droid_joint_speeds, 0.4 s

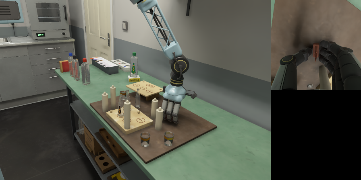R joints 35 84 -14 67 26 32 119, 624 -522 37, -1 0 -100, -100 -5 1, 24, tips 0 -25 176, 30 22 178, 0 23 179, -30 22 178. Torso joints 853. Base. Camera -187 -835 550, 76 51 -40, 57 -82 2

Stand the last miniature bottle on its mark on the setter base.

[0.00, -0.02, 0.00, 0.02, 0.00, 0.00, 0.00, 0.81, 0.000, 0.000, 0.000, 0.000, 0.000, 0.000, 0.000, 0.000, 0.000, 0.000, 0.002, 0.000, 0.000, 0.000, 0.000, 0.000]
